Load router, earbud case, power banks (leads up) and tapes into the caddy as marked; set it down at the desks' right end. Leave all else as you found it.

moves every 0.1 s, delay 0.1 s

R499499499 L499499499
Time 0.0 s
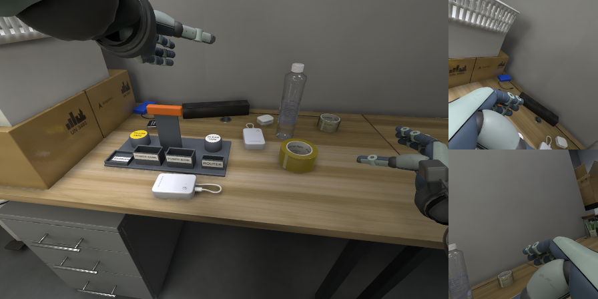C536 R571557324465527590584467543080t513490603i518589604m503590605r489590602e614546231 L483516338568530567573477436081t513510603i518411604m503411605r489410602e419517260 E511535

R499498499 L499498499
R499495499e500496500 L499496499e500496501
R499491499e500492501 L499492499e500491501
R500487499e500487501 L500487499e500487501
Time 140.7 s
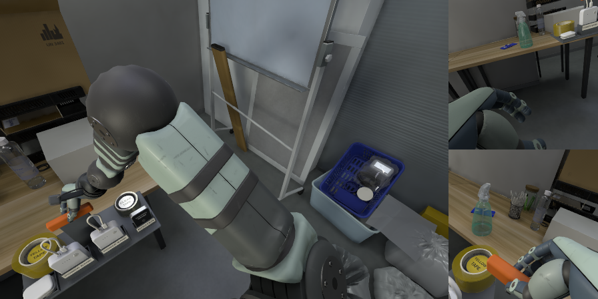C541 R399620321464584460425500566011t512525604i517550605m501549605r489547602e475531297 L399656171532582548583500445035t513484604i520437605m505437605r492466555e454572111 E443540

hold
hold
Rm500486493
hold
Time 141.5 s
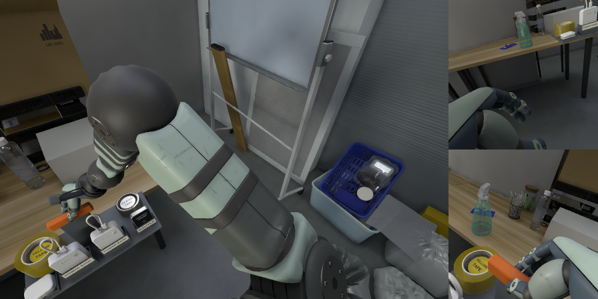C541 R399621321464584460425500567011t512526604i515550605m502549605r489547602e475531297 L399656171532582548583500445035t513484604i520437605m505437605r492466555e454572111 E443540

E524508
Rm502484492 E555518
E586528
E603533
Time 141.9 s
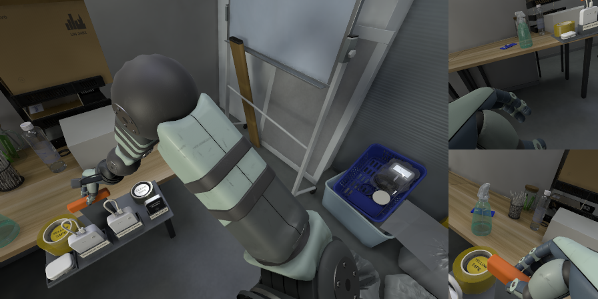C544 R417619337458584466438500578011t512526604i515550605m500549605r489547602e488529300 L391654189539582542573500431035t513484604i520437605m505437605r492466555e435571120 E453543

Rm505482489 E599532
E573523
Rm504482490
Rm502484492r501492496
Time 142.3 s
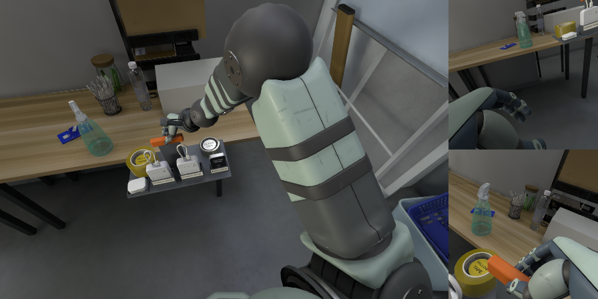C551 R459617359449584483468500595011t512526604i515550605m502549605r490547602e513527300 L385652228551582526545500411035t513484604i520437605m505437605r492466555e403568149 E473550

hold
Ri501474486m500486493
Rm497488495
hold
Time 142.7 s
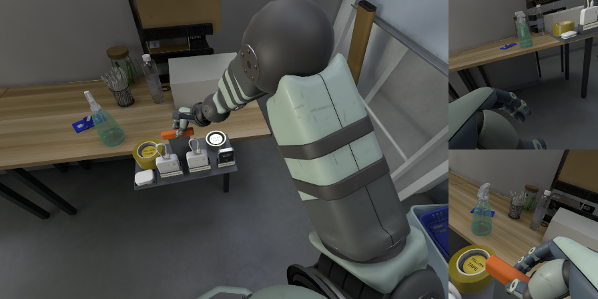C551 R462616360448584484470500595011t511526604i517550605m506550606r490549602e515526300 L385651231552582525543500410035t513484604i520437605m505437605r492466555e401568151 E474550

Rm499486493
Rm500485492r501490495
B502497500
Rm498486493 B508491500
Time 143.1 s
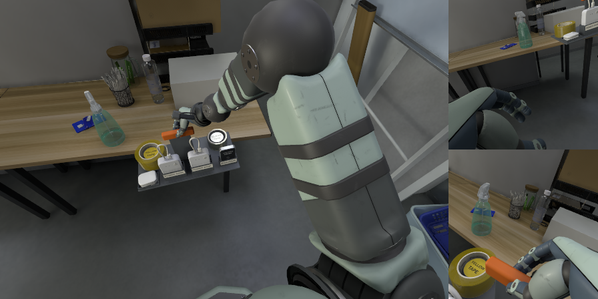C551 R462616360449584484470500595011t511526604i517550605m507550606r489549602e515526300 L385652231552582525543500410035t513484604i520437605m505437605r492466555e401568151 E474550

R503496500 B516481501
B524472501
B530464501
B535458501
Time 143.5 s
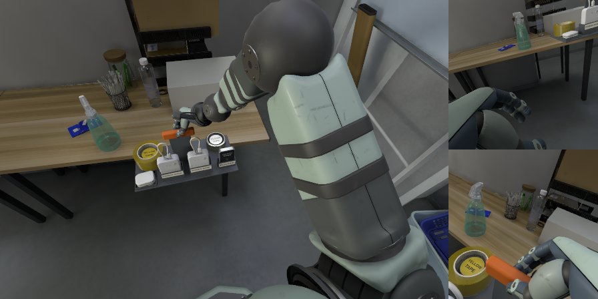C551 R463617361448584484470500595011t511526604i517550605m505550606r489550602e516527302 L385652232552582525543500410035t513484604i520437605m505437605r492466555e402568152 E474550

Rt511546465m499485492r501491496 B540453502
B543450502
B545448502
Rm502483491 B544447502
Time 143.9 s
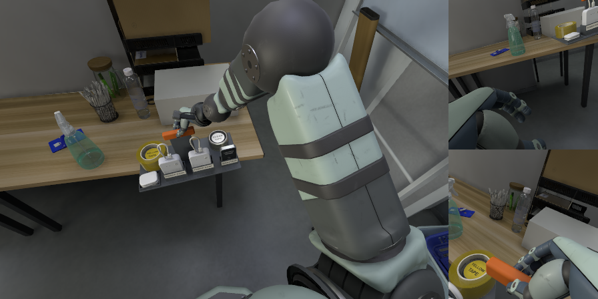C551 R462617360448584484470500595011t511526604i516550605m502550606r489549602e515527300 L385651231552582525543500410035t513484604i520437605m505437605r492466555e401568151 E474550

B543448502
B541451501
B538456501
B533462501
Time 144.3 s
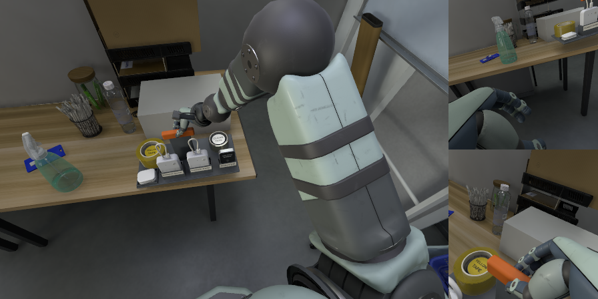C551 R462617359448584484470500595011t512526604i516550605m503549605r489548601e514526299 L385651230552582525543500410035t513484604i520437605m505437605r492466555e401568150 E474550

B526469501
B519477501
B512486501
hold
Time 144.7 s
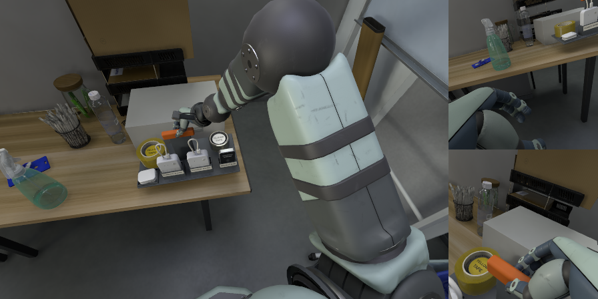C551 R462616359448584484470500595011t512526604i516550605m503549605r489548601e514526298 L385651230552582525543500410035t513484604i520437605m505437605r492466555e401568149 E474550

hold
hold
hold
hold
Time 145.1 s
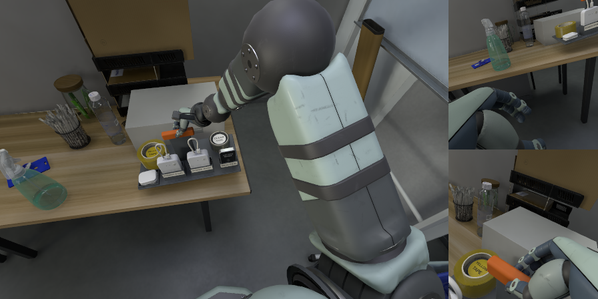C551 R462616360449584484470500595011t513526604i516550605m503549605r489548601e515526300 L385652231552582525543500410035t513484604i520437605m505437605r492466555e402568152 E474550

hold
hold
hold
Rt509547464m502485492r501494497
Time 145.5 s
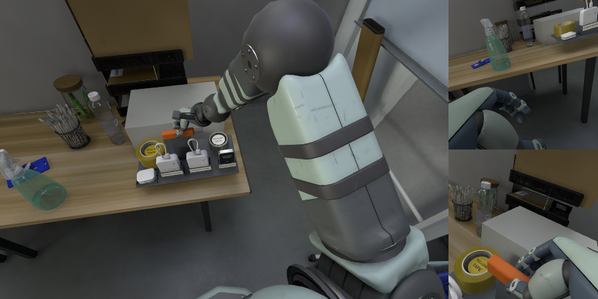C551 R462617360448584484470500595011t513526604i516550605m503549605r489548601e515526300 L385651231552582525543500410035t513484604i520437605m505437605r492466555e401568151 E474550

hold
hold
Rm496486494r501494498
hold
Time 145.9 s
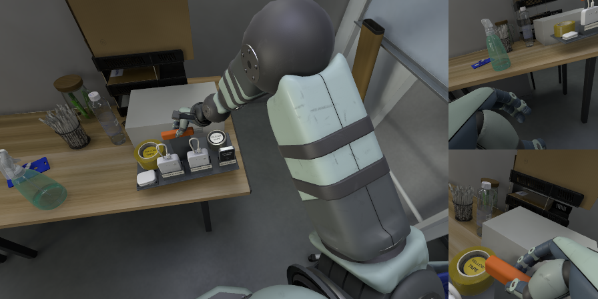C551 R462616360448584484470500595011t512526604i517550605m507550606r489550602e515526300 L385651231552582525543500410035t513484604i520437605m505437605r492466555e401568151 E474550

hold
Rm499483491r501490496
hold
hold
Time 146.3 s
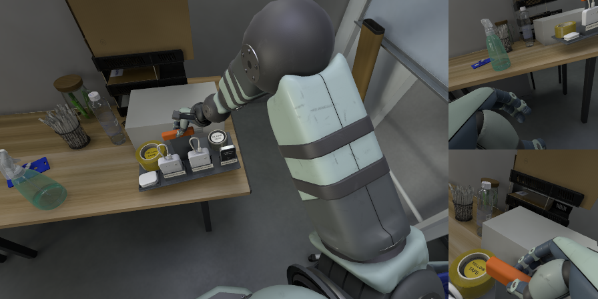C551 R462616360448584484470500595011t511526604i517550605m505550606r489549602e515526300 L385651231552582525543500410035t513484604i520437605m505437605r492466555e401568151 E474550

R503497499
R505501500498502502500
R508508502496504504500
R510519503496506505500
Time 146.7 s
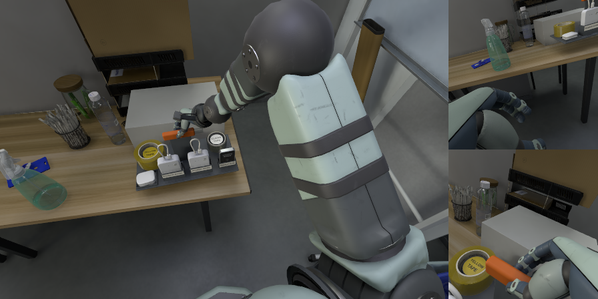C551 R463619360446582483472501596011t511526604i517550605m506550606r489549602e516528302 L385652231552582525543500410035t513484604i520437605m505437605r492466555e401568151 E474550

R510528503496505505500
R506526501497503503500
R503517500t511547464
R501508499
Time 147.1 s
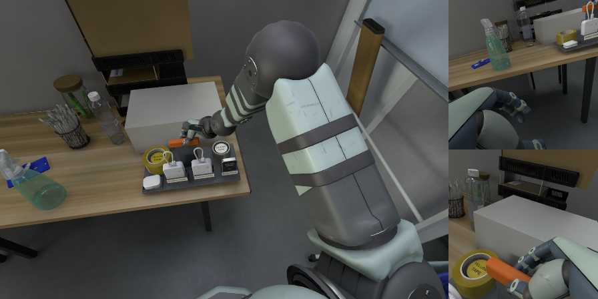C551 R465630361442579483477504597011t512526604i517550605m506550606r489549602e516535308 L385651231552582525543500410035t513484604i520437605m505437605r492466555e401568150 E474550

R502506498
R502503499
R503502499
R502499499499500501500
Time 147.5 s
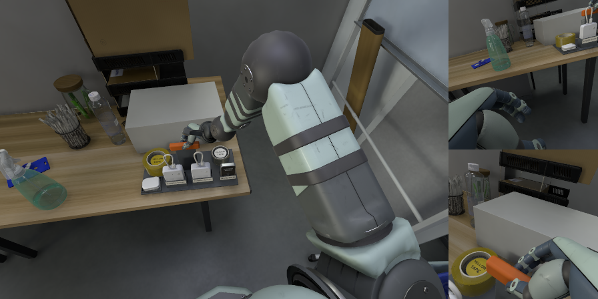C551 R465633361442579484477503597011t513526604i517550605m506550605r489548602e516538310 L385651231552582525543500410035t513484604i520437605m505437605r492466555e401568151 E474550

R502498499
hold
hold
R502502499500500500500t505529487i500486494m499492496r501496499
Rt499500500i500499500m500499500r500500501
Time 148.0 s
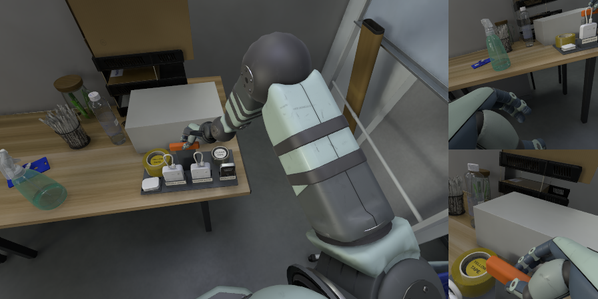C551 R465634361441579483477503597011t513526604i517550605m506550605r489548602e516538311 L385652231552582525543500410035t513484604i520437605m505437605r492466555e401568151 E474550

Rt500499500i500501500m500501500r500501500
R501501499
Ri500501500m500501500r500501499
R502498498t500500499i500501500m500501500r500502500
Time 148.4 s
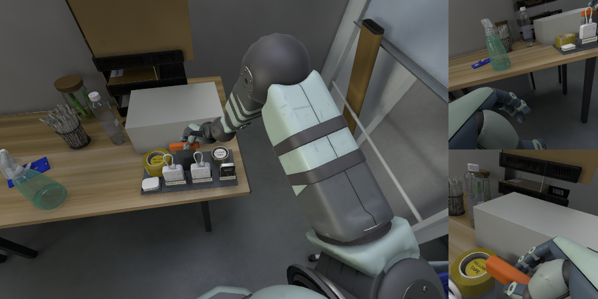C551 R464634362441579484477503597016t513523604i517552605m506551606r489550602e516539311 L385652231552582525543500410035t513484604i520437605m505437605r492466555e401568152 E474550

R502495498t500496499i500505500m501505500r500506500
R502490499t500493499i500509499m499509499r500509500
R503482498t500492500i500514499m498512499r500511500
R506475497t500492501i500513500m498511500r500512500
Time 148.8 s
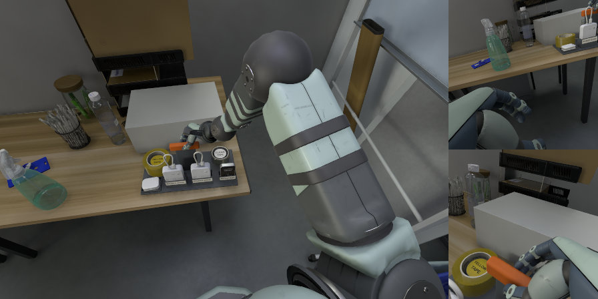C551 R465631361441579483477504597026t513519603i517558605m506558605r489557602e517536309 L385652231552582525543500410035t513484604i520437605m505437605r492466555e401568151 E474550

R510469494t500491501i500511500m499510500r500511500
R514465492t500490500i500509500m499510500r500511500
R519464490t500489500i500510500m499511500r500511500
R522466489i500507500m499507500
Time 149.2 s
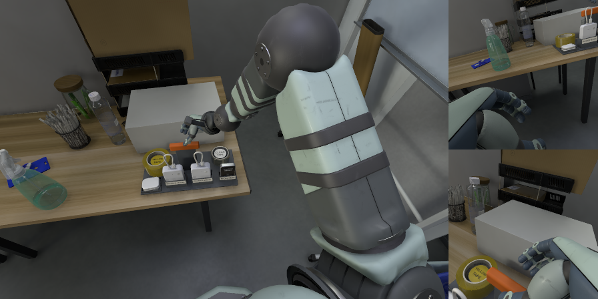C551 R469618359441579483477503597050t513508604i517572605m504571605r489570602e522525303 L385652231552582525543500410035t513484604i520437605m505437605r492466555e401568152 E474550

R523470488i500503500m500504500r500505500e513477479
R521474488e512481480
R518480490
R514486492
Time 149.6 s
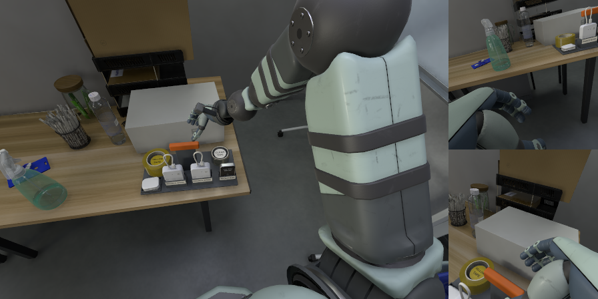C551 R477607354441579484477503597062t513502604i517577605m503576605r489577602e528517295 L385651231552582525543500410035t513484604i520437605m505437605r492466555e401568152 E474550

R508493496
hold
hold
R501499499
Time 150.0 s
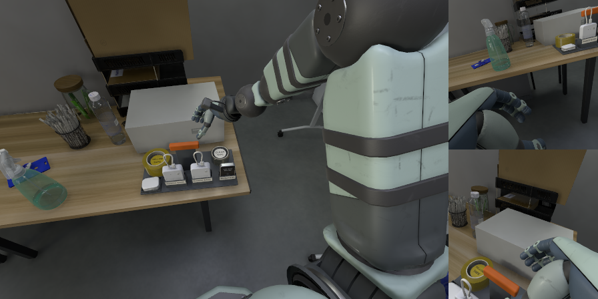C551 R479604353441579484477503597062t513502604i517577605m504577605r489577602e529515293 L385651231552582525543500410035t513484604i520437605m505437605r492466555e401568152 E474550

hold
R502499499
hold
hold
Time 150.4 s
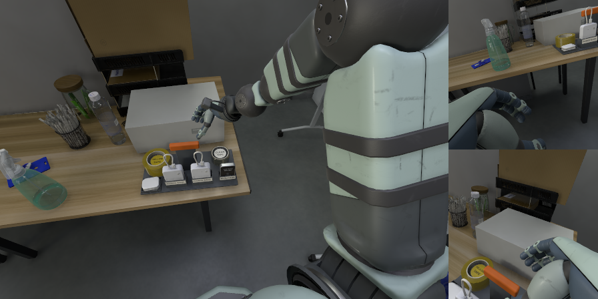C551 R480604353441579483477503597062t513502604i517577605m504577605r489577602e529515293 L385651231552582525543500410035t513484604i520437605m505437605r492466555e401568152 E474550

hold
hold
hold
hold
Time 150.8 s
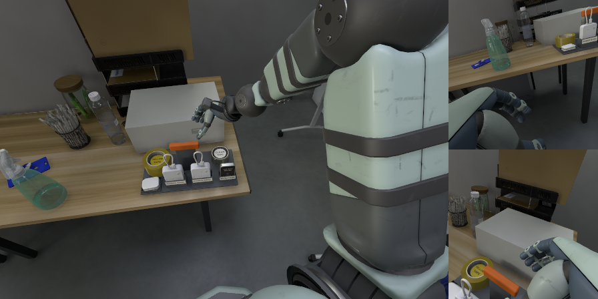C551 R480604353441579483477504597062t513502604i517577605m504577605r489577602e529515293 L385651231552582525543500410035t513484604i520437605m505437605r492466555e401568152 E474550

hold
hold
hold
hold
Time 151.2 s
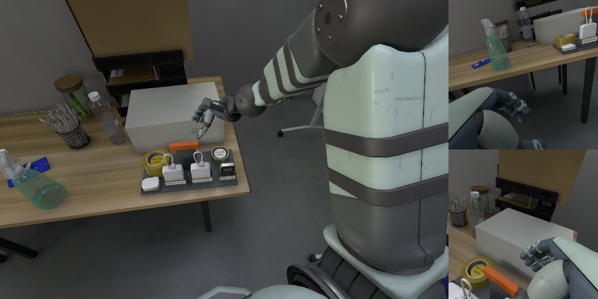C551 R480604353441579483477503597062t513502604i517577605m504577605r489577602e529515293 L385651231552582525543500410035t513484604i520437605m505437605r492466555e401568152 E474550

done
